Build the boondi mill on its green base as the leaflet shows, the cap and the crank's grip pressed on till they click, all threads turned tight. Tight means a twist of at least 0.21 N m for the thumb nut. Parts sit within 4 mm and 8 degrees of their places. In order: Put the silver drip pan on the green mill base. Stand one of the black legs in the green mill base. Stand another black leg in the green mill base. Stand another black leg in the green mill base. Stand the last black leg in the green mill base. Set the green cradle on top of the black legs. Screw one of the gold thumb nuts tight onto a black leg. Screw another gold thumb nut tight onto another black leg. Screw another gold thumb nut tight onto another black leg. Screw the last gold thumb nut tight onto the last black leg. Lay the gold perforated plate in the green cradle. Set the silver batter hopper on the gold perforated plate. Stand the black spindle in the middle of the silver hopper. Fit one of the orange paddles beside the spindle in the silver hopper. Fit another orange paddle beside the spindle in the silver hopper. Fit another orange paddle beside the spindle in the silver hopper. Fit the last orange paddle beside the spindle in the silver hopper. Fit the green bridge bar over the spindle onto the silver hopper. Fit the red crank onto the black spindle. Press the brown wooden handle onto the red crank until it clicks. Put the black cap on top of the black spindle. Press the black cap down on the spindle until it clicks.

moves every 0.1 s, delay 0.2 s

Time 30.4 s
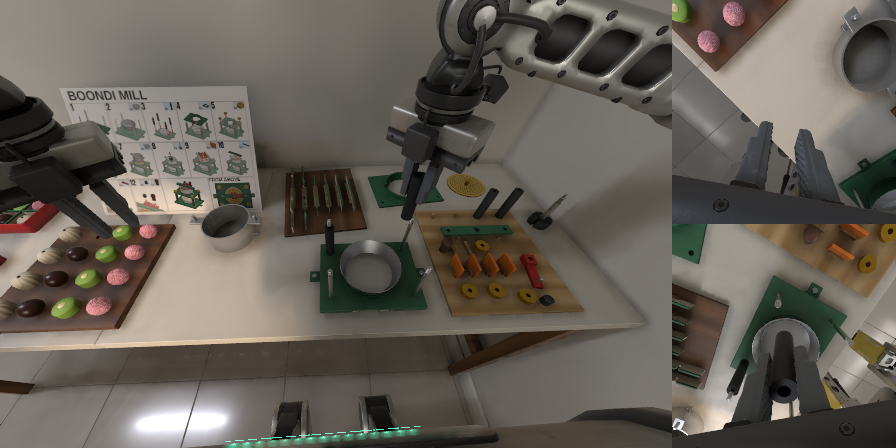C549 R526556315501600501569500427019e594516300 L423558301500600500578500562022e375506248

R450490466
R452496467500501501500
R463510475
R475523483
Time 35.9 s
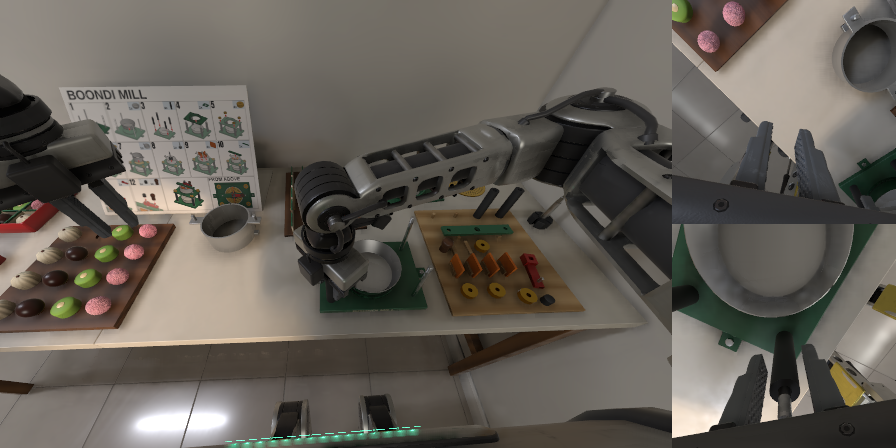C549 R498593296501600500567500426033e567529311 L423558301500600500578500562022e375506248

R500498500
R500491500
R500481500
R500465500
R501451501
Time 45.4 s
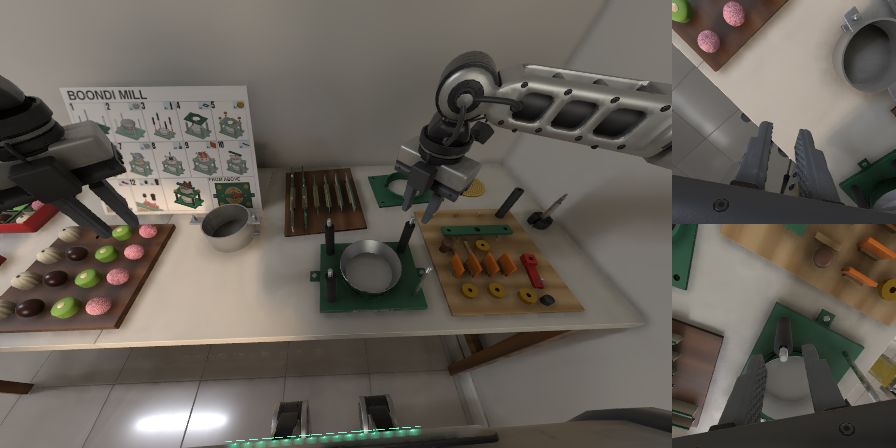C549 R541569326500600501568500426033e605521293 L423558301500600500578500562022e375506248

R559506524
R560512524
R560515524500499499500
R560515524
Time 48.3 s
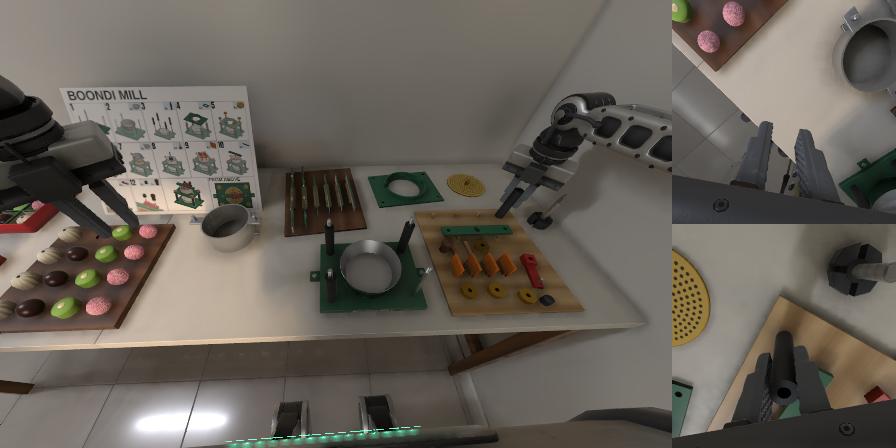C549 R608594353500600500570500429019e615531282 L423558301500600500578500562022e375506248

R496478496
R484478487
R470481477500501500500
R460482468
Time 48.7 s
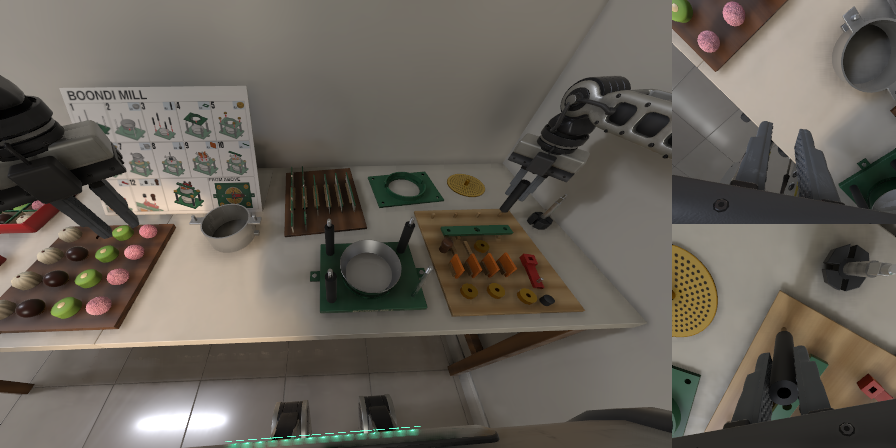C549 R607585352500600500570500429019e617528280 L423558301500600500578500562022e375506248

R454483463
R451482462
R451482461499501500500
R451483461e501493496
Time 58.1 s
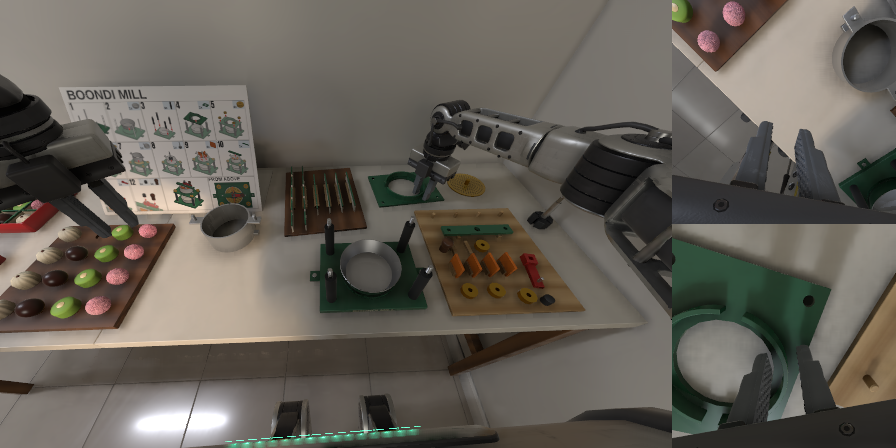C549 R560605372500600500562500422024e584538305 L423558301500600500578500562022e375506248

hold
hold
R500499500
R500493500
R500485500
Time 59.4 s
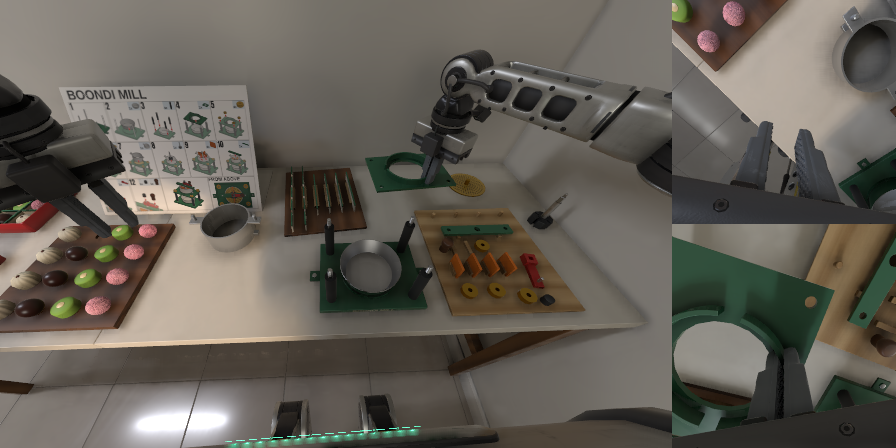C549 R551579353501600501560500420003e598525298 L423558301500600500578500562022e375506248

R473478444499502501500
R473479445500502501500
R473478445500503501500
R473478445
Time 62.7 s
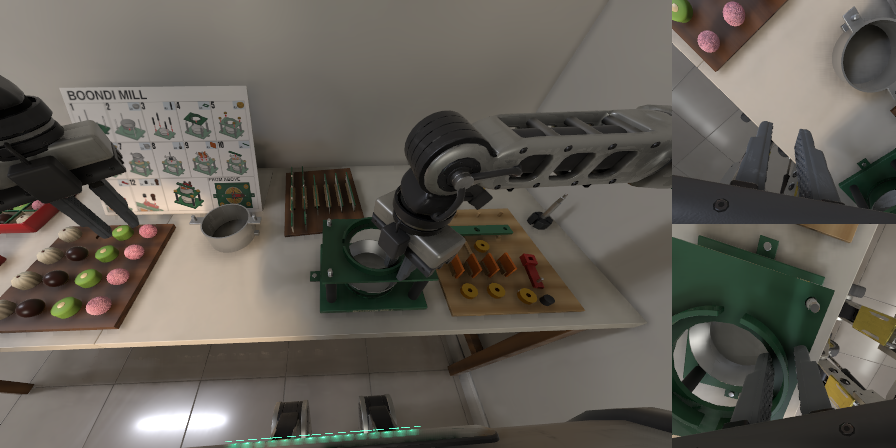C549 R525581298500600501554501416020e598525299 L423558301500600500578500562022e375506248

R500492500 L500496503500499500500
R502482500500499500500 L500495507500499500503
R511471501500496500500 L501507516500498500500
R522467501500493500525 L503524526500497500500
R536482500500489500500 L504538535500495500500
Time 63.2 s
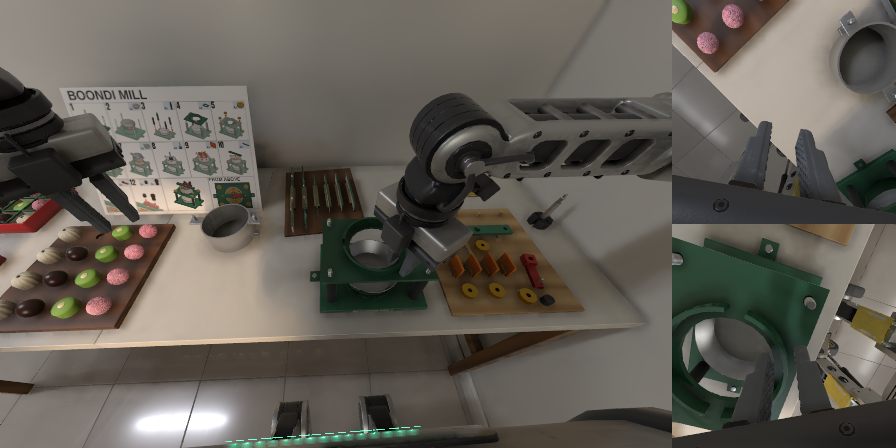C549 R527573299500600501556501417020e600522297 L423558305500600500577500564025e376504250

R547501500499485499500 L504545541500494500500e513509537
R551514501499484499500 L504546541501495500500
R551520501500484499500 L504541537501496500500
R548527500500485500500 L502529526501496500500
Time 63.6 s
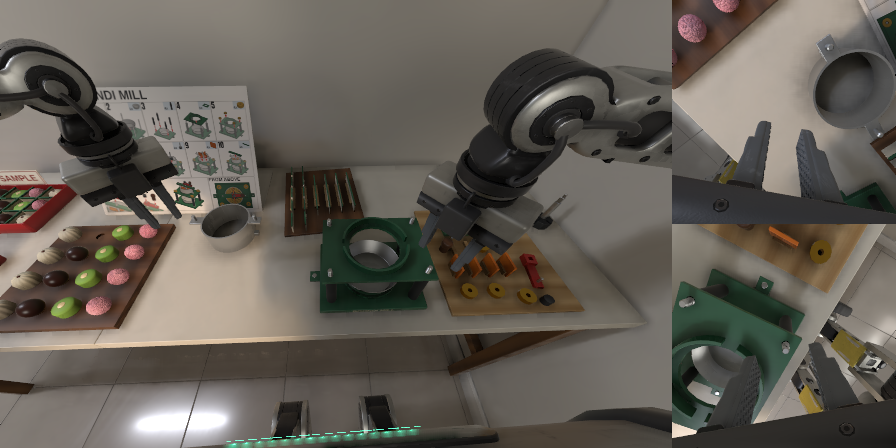C549 R545571299500600501571501430045e615523281 L425576321500600499572500569025e382507265

R543532500499486500500 L501517516
R533538500500489499500 L501508508
R521540500500493499500
R511532500500496500500
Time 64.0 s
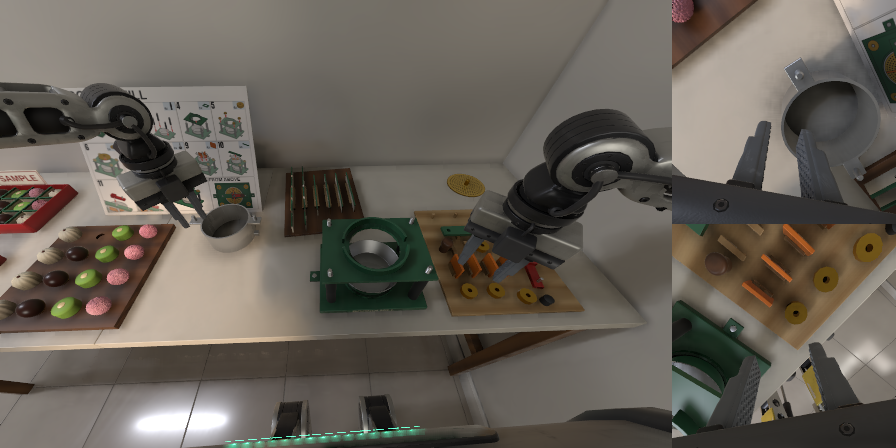C549 R564585299500600500584500445045e626528262 L426585329500600500570500572025e385510273

R504521500
R501510500
hold
hold
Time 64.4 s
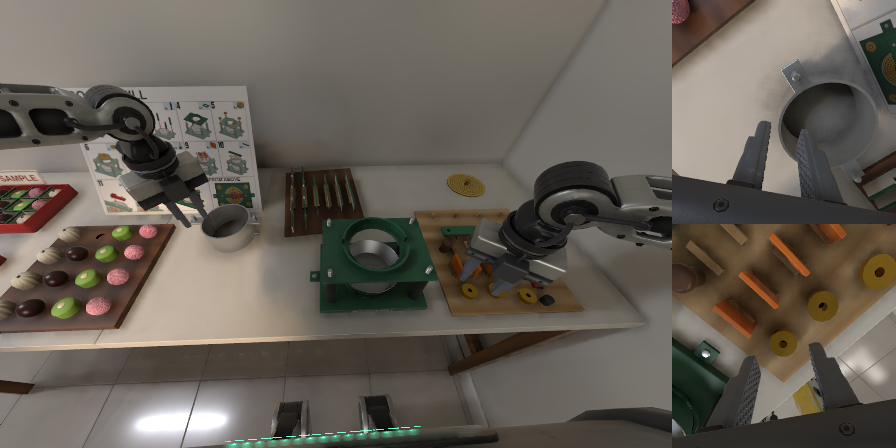C549 R567595299500600500585500448045e626530260 L426585329500600500570500572025e385510272

R499509501
R499519501
R500522501
R500519500
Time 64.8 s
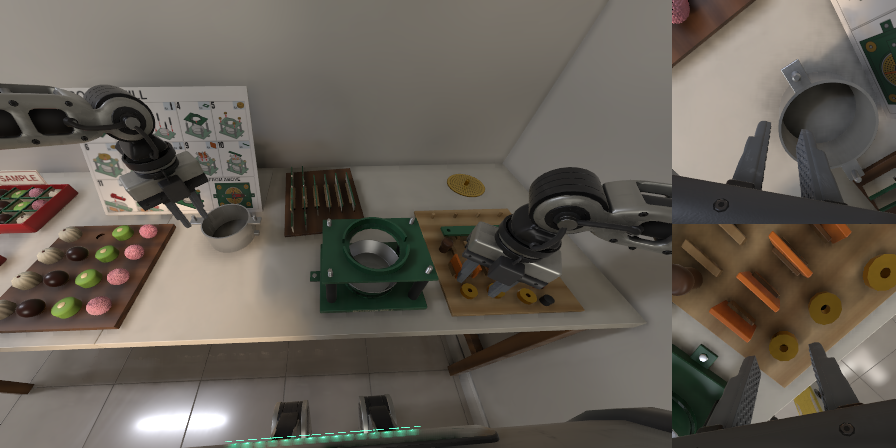C549 R566599299500600500585500448045e626531261 L426585329500600500570500572025e385510272

R500512500
R500506500500500500460
R500502500500500500460
R500500500500500500466
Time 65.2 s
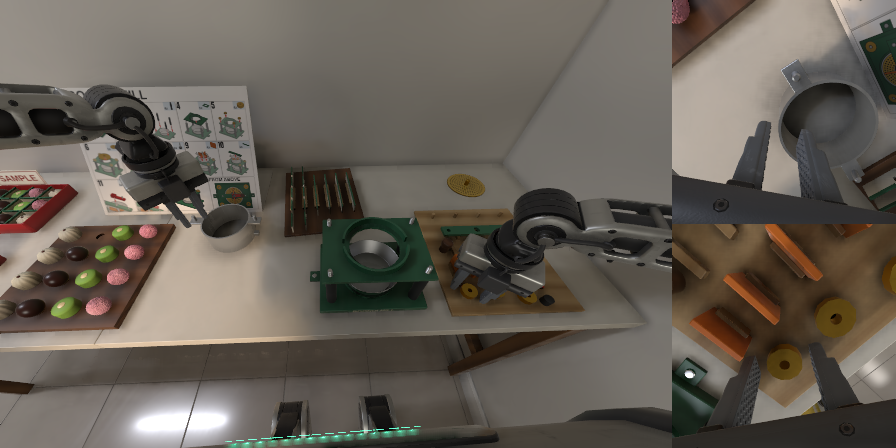C549 R566605299500600500585500448034e626532262 L426585329500600500570500572025e385510272

hold
R500499500
R500491500
R499479500
R497461501500498500500e501487500
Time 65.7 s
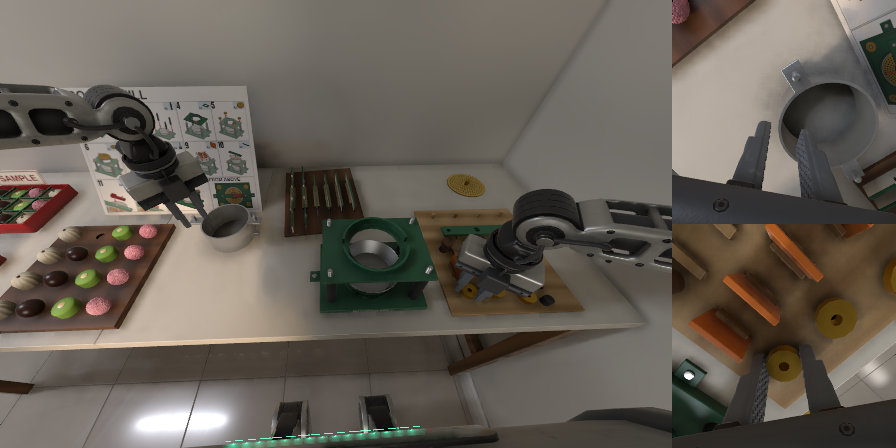C549 R566603299500600500585500448028e626532261 L426585329500600500570500572025e385510272

R492447503500494500500
R477446508500484500500
R462454513500474499500
R449467518500466499500
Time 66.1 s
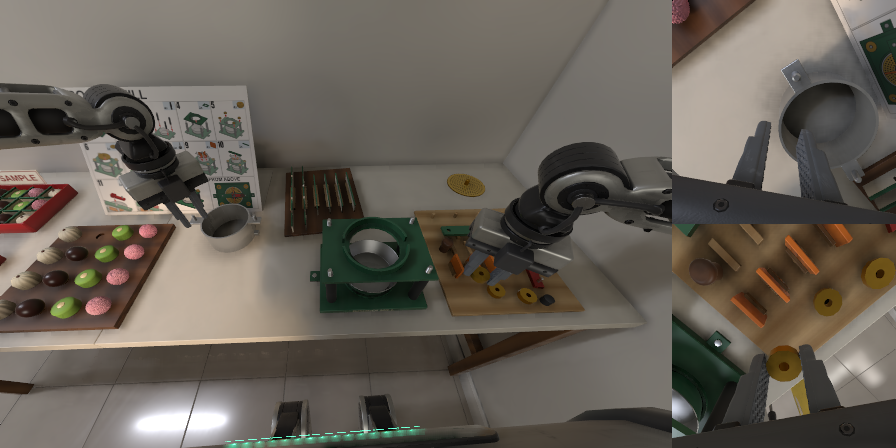C549 R562584301499600501591501458028e625527265 L426584329500600500570500572025e385510273

R441478521499460500500
R438483522499458500500e450491559
R437483522500458501500e447489550
R438483521501458501500
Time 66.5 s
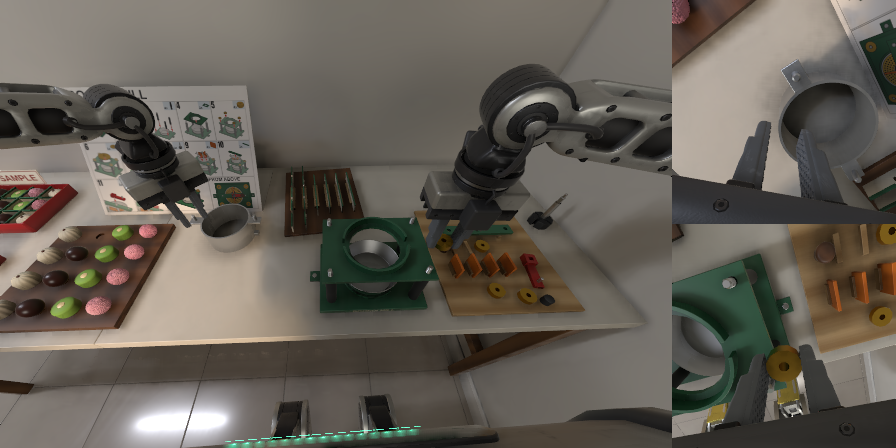C549 R538572309501600499599500513028e607523291 L426584329500600500570500572025e385510272

R438483522501458501500
R440485521500459500500
R444490520500461500500
R455504516501469501500
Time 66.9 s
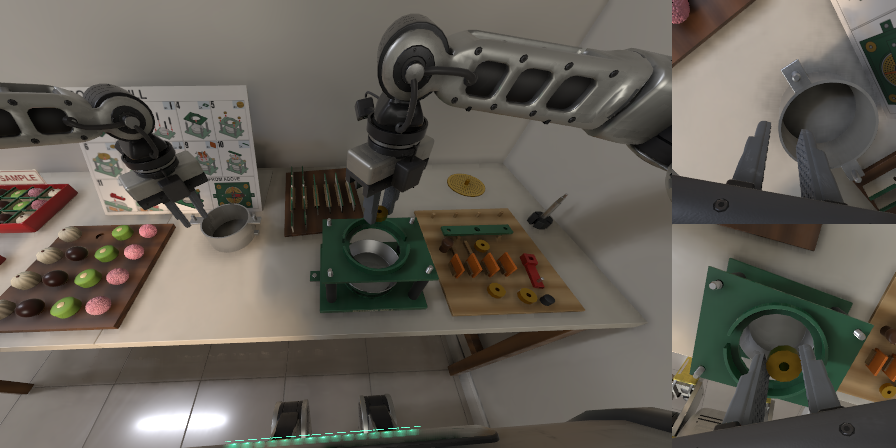C549 R511565318501600499573500569028e581519307 L426584329500600500570500572025e385510272

R468518512501479501500
R484523507501489501500
R494519503501496501500
R499511501500499500500
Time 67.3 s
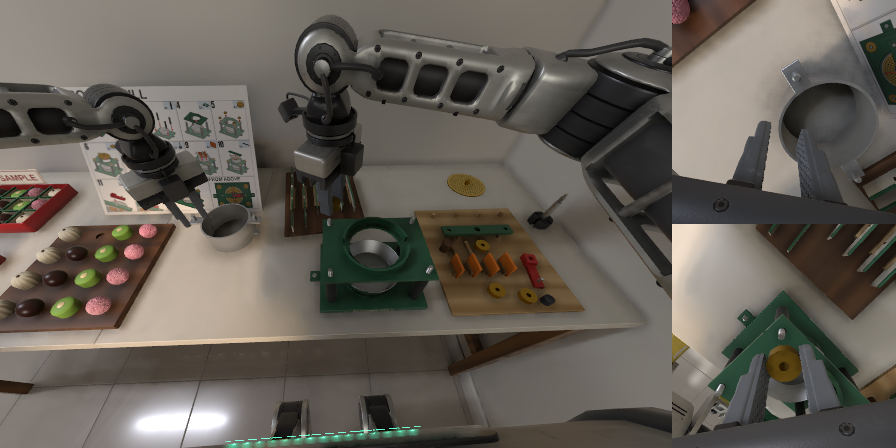C549 R497570323500600500545500589028e567522311 L426584329500600500570500572025e386510272

hold
R501501500500500500500
hold
hold
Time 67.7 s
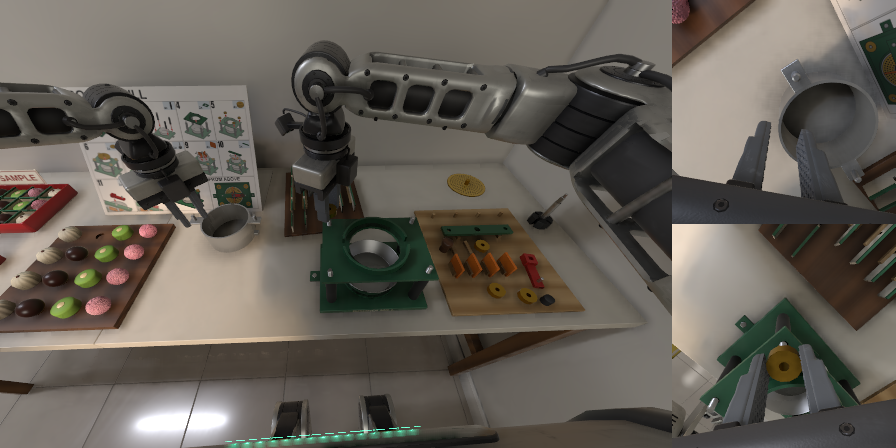C549 R496573323500600500544500590028e567523311 L426584329500600500570500572025e386510272

R500502500
R499504500
R500506500
R500506501
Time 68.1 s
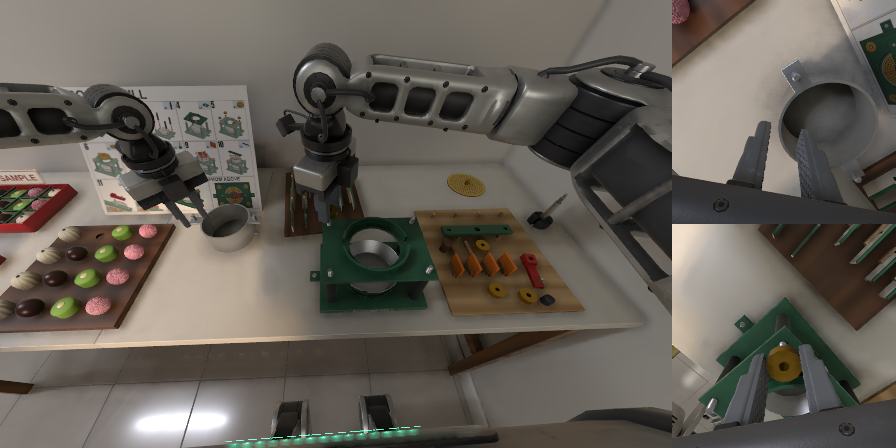C549 R496574323500600500544500590028e567524311 L426584329500600500570500572025e385510272

R500506501
R500507500
R500507500
R500510500
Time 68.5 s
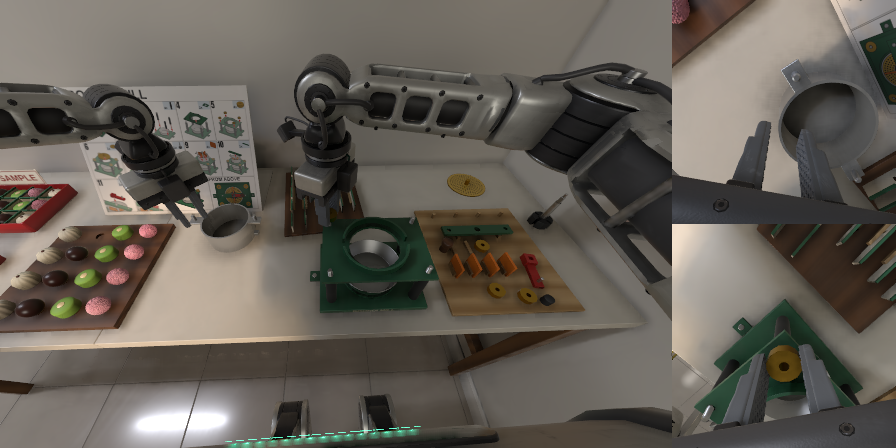C549 R496576324500600500544500590028e567525311 L426584329500600500570500572025e385510272

R500513500
R501514499499504500500
R501513499499524500500
R501513499499545500500
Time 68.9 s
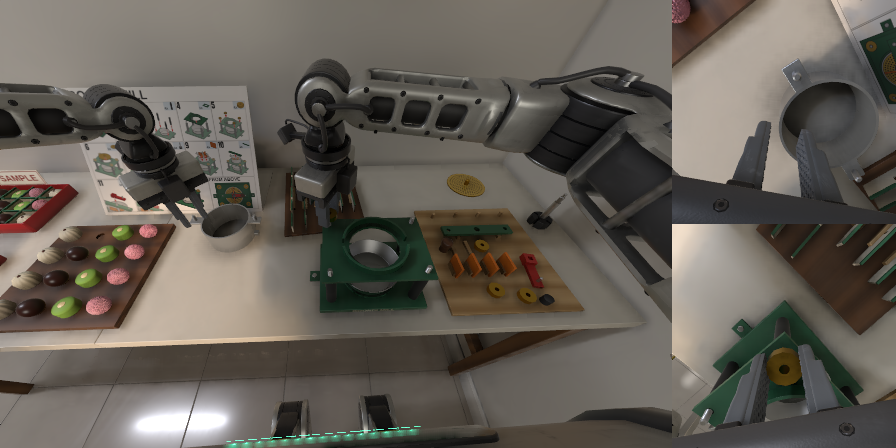C549 R496577324499600501546500589027e567526311 L426584329500600500570500572025e385510273

R501513500499555499500
R501502500500557500500
R501500500500557500500e501496500
R500500500499556500500
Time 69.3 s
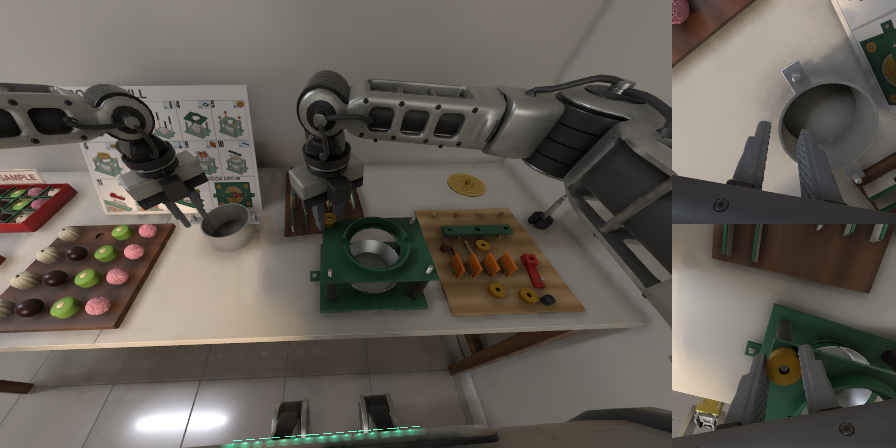C549 R496580324499600500594500535027e568527311 L426584329500600500570500572025e385510273

R500500500500556500500
R500500500499556500500
R500500500499556500500
R500500500500557500500
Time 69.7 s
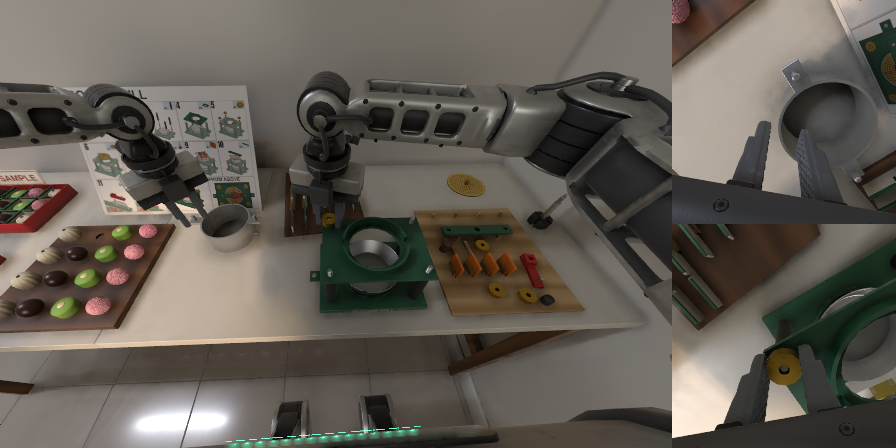C549 R496580324500600500589500454027e567527311 L426584329500600500570500572025e385510272

R499500500500557500500
R499500501500557500500
R499500501500556500500
R499500501500556500500
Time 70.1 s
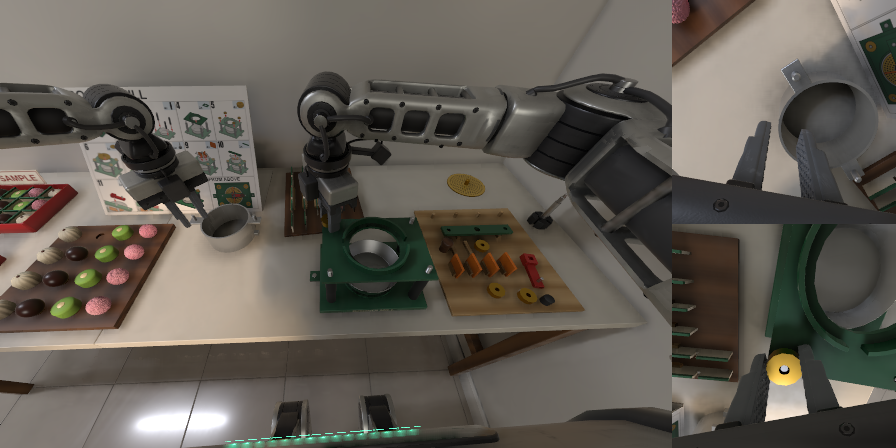C549 R497580323500600500525500403027e567527311 L426584329500600500570500572025e385510273

R499500501500557500500
R499500502500557500500
R499500502500556500500
R499500502500556500500
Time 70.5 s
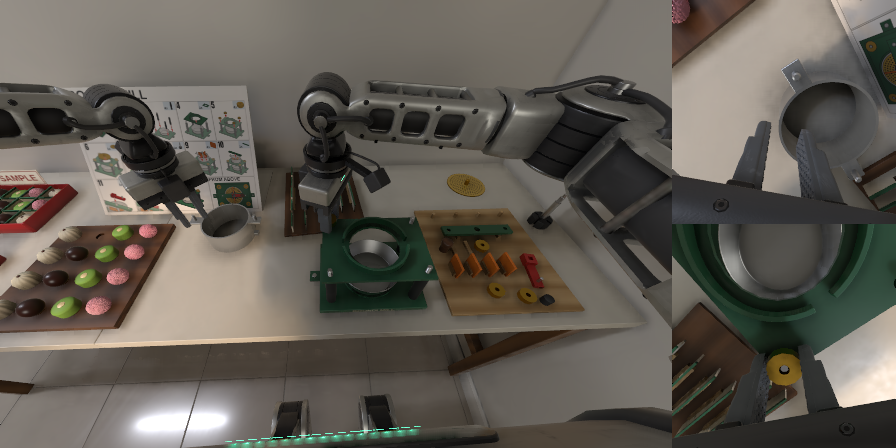C549 R497580323500600500445500416027e567527311 L426584329500600500570500572025e385510273

R499500503500557500500
R499500503500557500500
R499500503500557500500
R500500503500557500500
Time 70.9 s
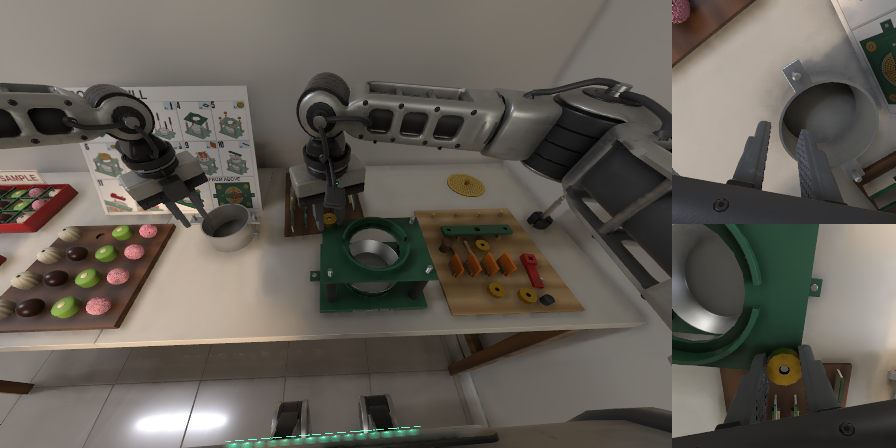C549 R496580323500600499401500485027e567528311 L426584329500600500570500572025e385510273

R500499503500557500500
R500499503500557500500
R501499503500557500500
R501499503500554500500
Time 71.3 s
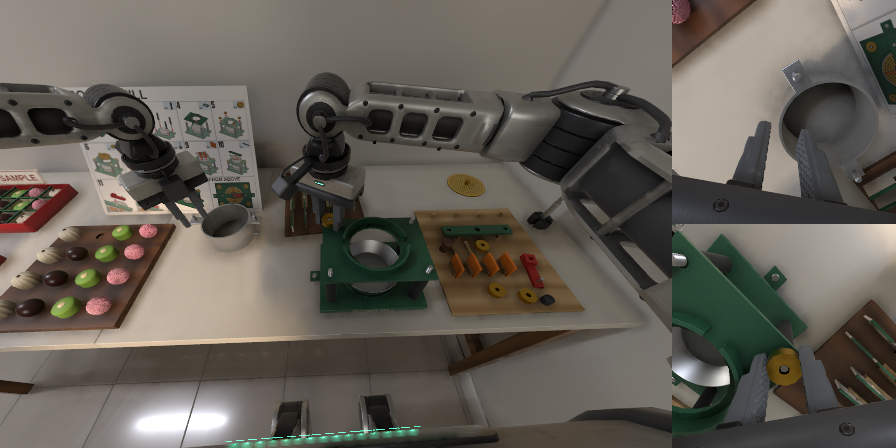C549 R496580323500600499423500563027e567529311 L426584329500600500570500572025e385510273

R501499503500541500500
R501499502500526500500
R501499502500513500500
hold
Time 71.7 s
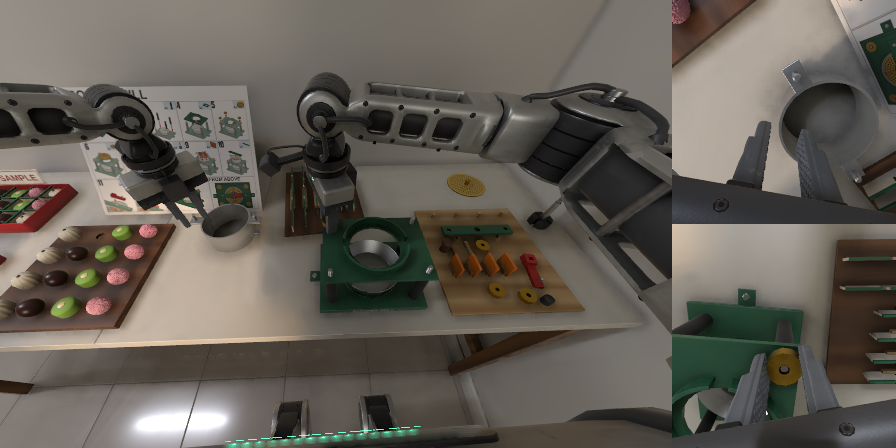C549 R496580323499600500473500596027e567529311 L426584329500600500570500572025e386510273

hold
R501499502500477499512
R501499502500453500500
R501499501500443500500
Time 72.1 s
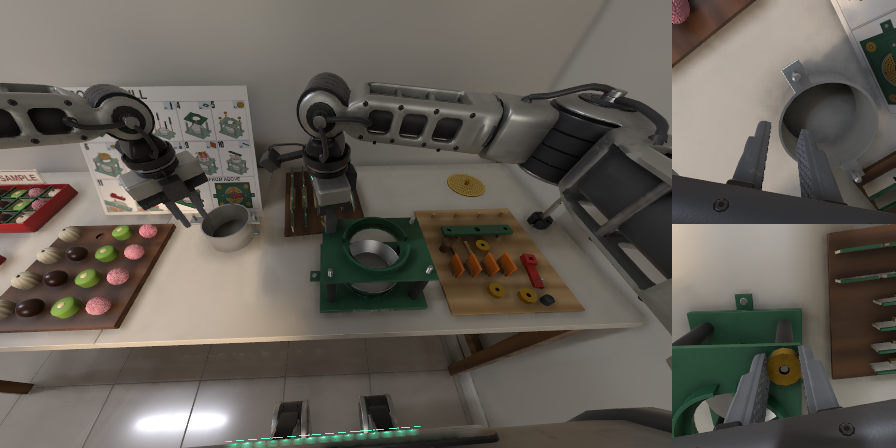C549 R496580323500600500465500594039e567529311 L426584329500600500570500572025e386510272

R501499500500444500500
R500500499500444500500
R500500500500443500500
R500500500500443500500
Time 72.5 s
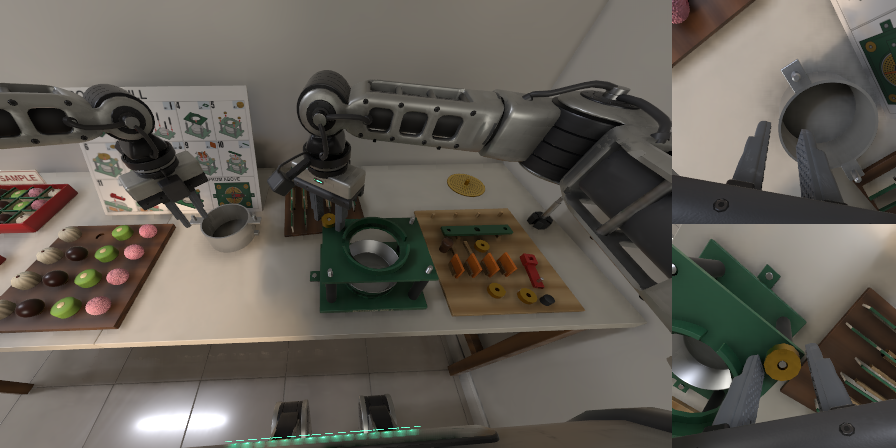C549 R496580324500600500407500537039e567528311 L426584329500600500570500572025e385510272

R500500500500444500500
R500500500500444500500
R500500500500444500500
R500500500500444500500
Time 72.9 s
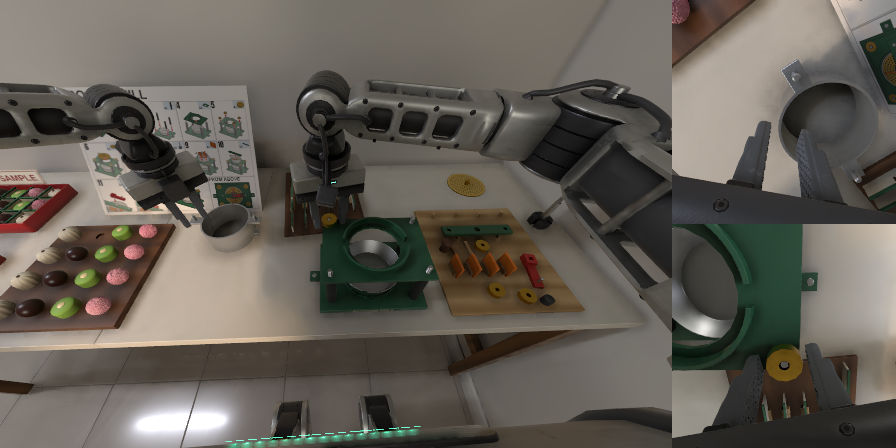C549 R496580324500600500411500455039e567528311 L426584329500600500570500572025e385510272

R500500500500443501500
R500500500500443501500
R500500500500444500500
R500500500500444500500
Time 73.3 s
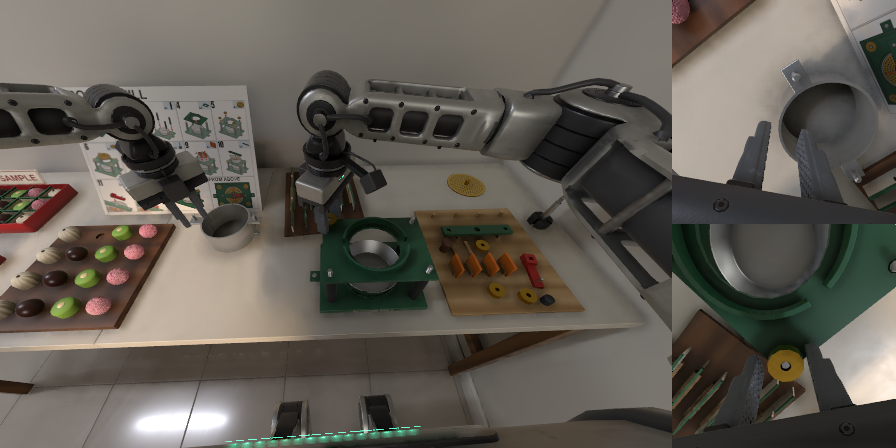C549 R496580324500600500474500403039e568528311 L426584329500600500570500572025e385510272

R500500500500444500500
R500500500500444500500
R500500500500444500500
R500500500500443500500
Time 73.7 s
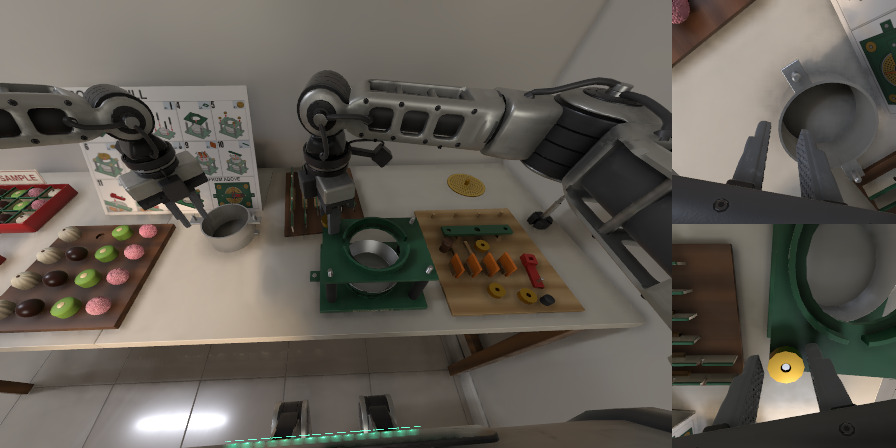C549 R496580324500600500554500416039e567528311 L426584329500600500570500572025e385510272

R500500500500443500500
R500500500500444500500
R500500500500444500500
R500500500500444500500
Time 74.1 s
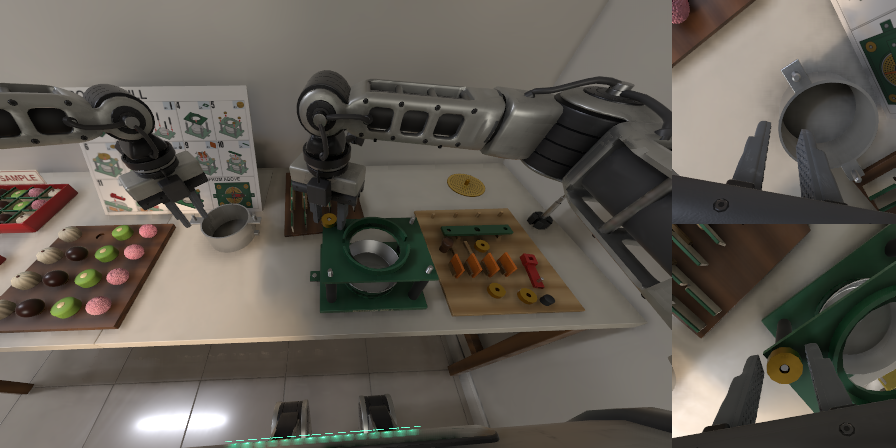C549 R496580324500600500599500484039e567527311 L426584329500600500570500572025e385510272

R500500500500446500500
R500500500500459500500
R500500500500478500478
R500500500500511500500e501496500
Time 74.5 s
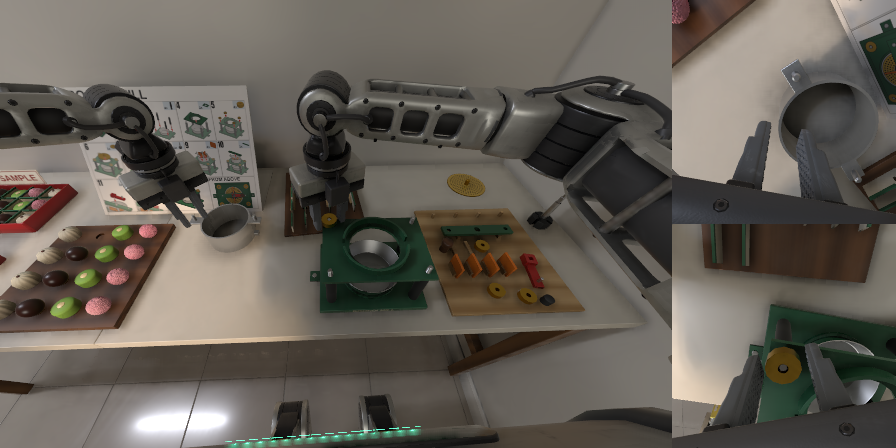C549 R496580324500600500584500555039e567527311 L426584329500600500570500572025e385510272

R501500501500540500500
R500500501500554500500
R500500501500557500500
R500500501500557500500
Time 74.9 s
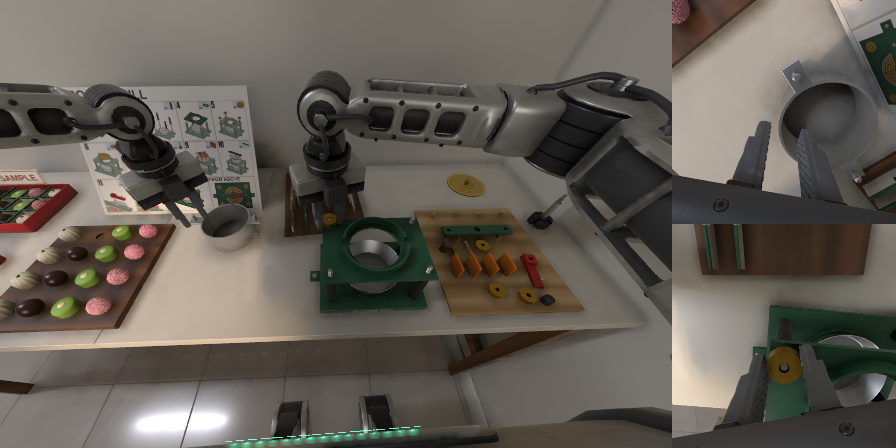C549 R496580323500600500599500515029e567526311 L426584329500600500570500572025e385510272

R500500501500556500500
R500500501500556500500
R500500501500557500500
R500500501500557500500
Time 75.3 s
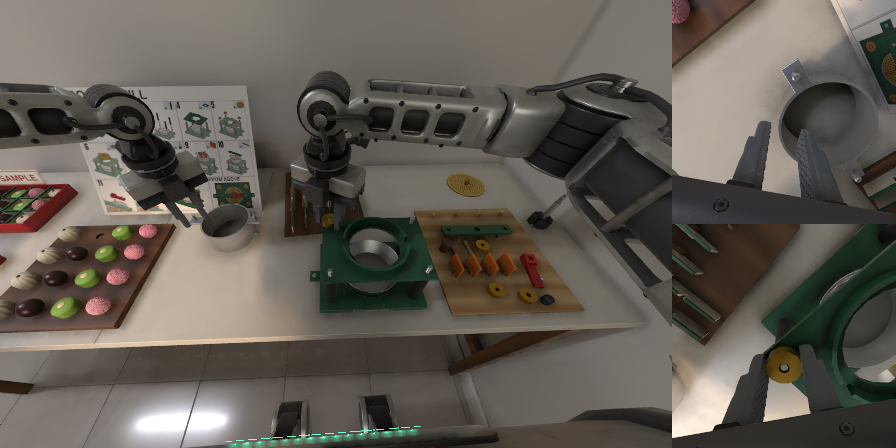C549 R496580323500600500578500437029e567527311 L426584329500600500570500572025e385510273

R499500501500557500500
R499500501500556500500
R499500501500556500500
R499500501500557500500
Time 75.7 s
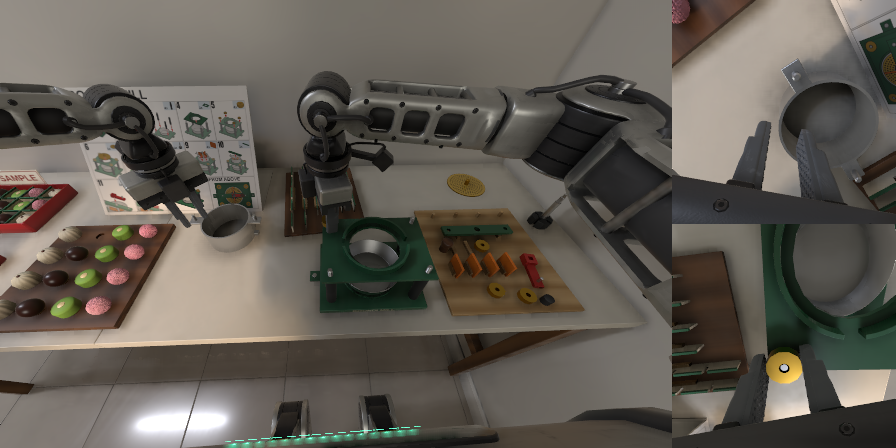C549 R496580323500600500505500400029e567527311 L426584329500600500570500572025e385510273

R499500502500557500500
R499500502500556500500
R499500502500556500500
R499500502500557500500
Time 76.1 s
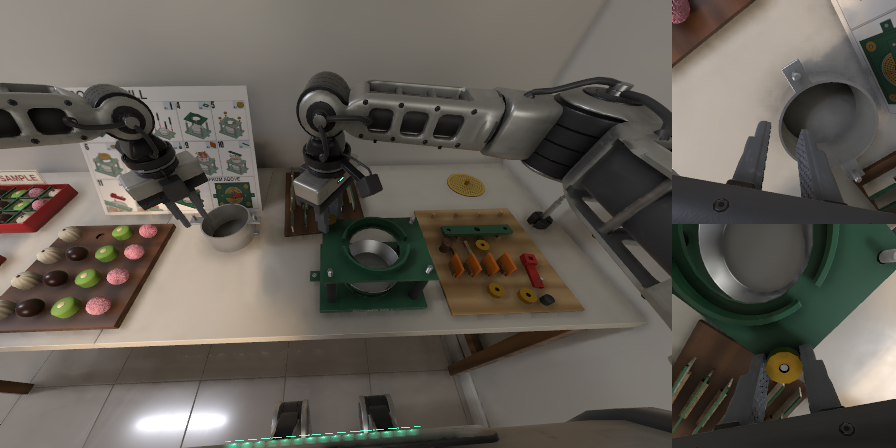C549 R496580323500600500429500430029e567528311 L426584329500600500570500572025e385510273

R500500502501557500500
R500500502501557500500
R500500503501557500500e501496500
R500499503501556500500
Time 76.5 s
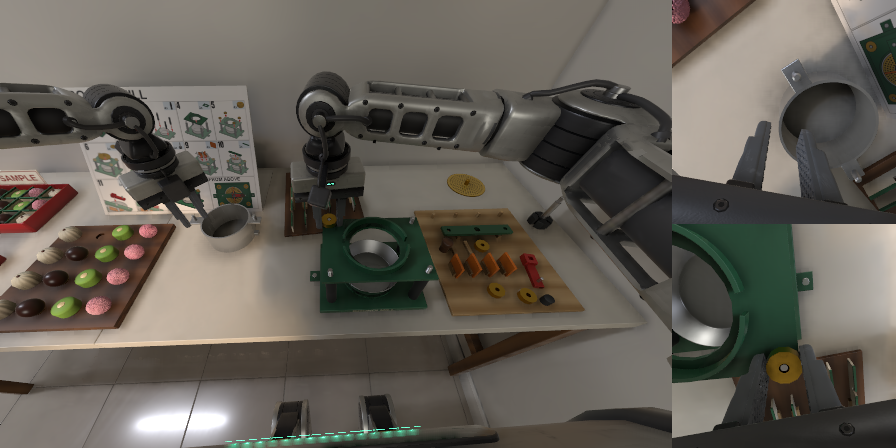C549 R496580323500600499400500506029e567528311 L426584329500600500570500572025e385510273

R500499503500556500500
R500499502500557500500
R501499502501555500500
R501499502501541499500
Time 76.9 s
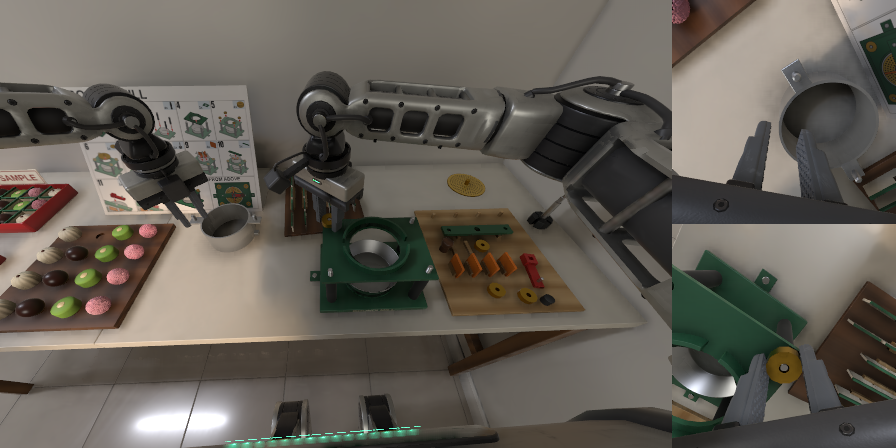C549 R496580323500600499437500578029e567528311 L426584329500600500570500572025e385510272

R501499502500522499510
R501499502500489500500
R500500501500460500500
R500500500501446500500
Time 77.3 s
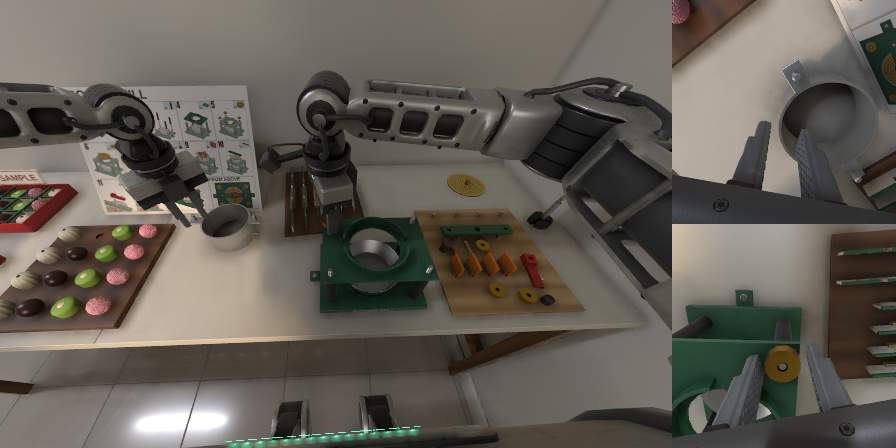C549 R496579324500600499463500593039e567528311 L426584329500600500570500572025e385510272

R500500499500444500500
R500500499500444500500
R500500500500443500500
R500500500500443500500
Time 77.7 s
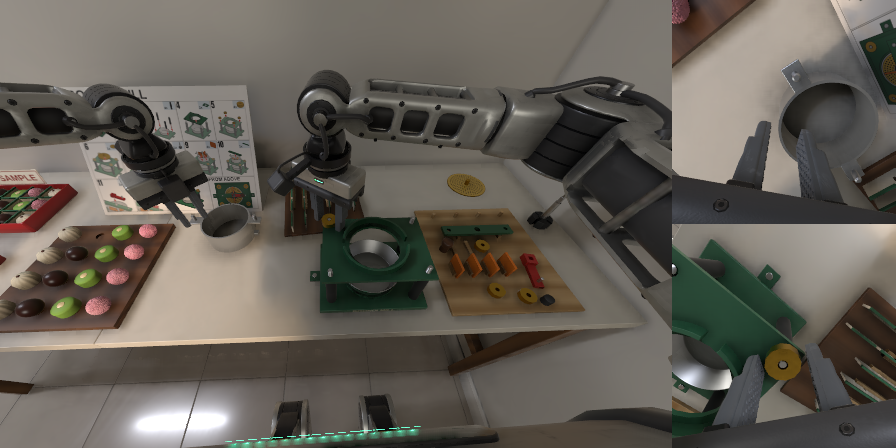C549 R496579323500600500407500537039e567527311 L426584329500600500570500572025e385510272

R500500500500444500500
R500500500500444500500
R500500500500444500500
R500500500500443500500
